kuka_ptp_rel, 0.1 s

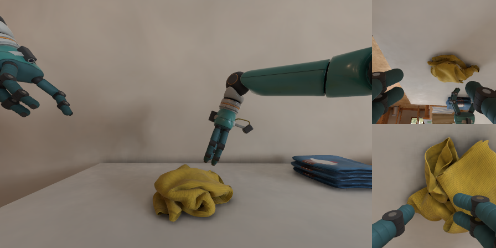R joints 104 44 -59 62 97 -85 -130, 639 -75 890, 0 35 -94, -99 15 6, 43, tips 0 -31 146, 12 29 146, -12 29 147. L joints 117 95 -84 89 -38 81 17, 503 292 1024, -2 -63 -78, 100 -3 0, 70, tips 0 45 146, 12 -42 147, -12 -42 147. Torso joints 392. Base. Head 0 0. Camera 187 0 990, 100 0 0, 0 -100 0

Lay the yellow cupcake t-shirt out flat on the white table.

R: PTP_REL {A1 0.05, A2 -0.36, A3 -0.03, A4 -0.84, A5 -0.07, A6 0.02, A7 -0.52}
R: GRIP(43.8)
L: GRIP(70.3)
